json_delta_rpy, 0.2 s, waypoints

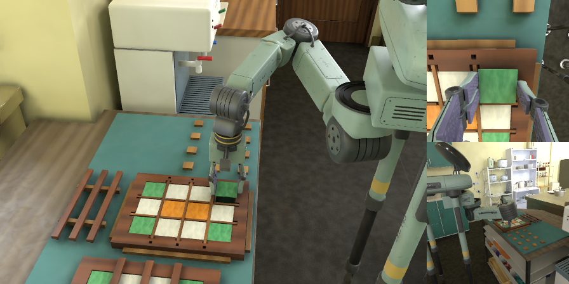R 512 16 822, 0 -1 -100, -100 -6 0, 54. Base. Camera 401 808 1557, 15 -79 -60, -98 -18 0

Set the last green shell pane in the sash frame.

{"arm": {"position": {"x": 2.6, "y": 7.6, "z": -4.0}, "rotation": {"roll": 0.3, "pitch": -0.2, "yaw": 0.3}, "grip": 0.43}, "base": {"forward": 0.1, "left": 0.3, "turn_left": 0.0}}
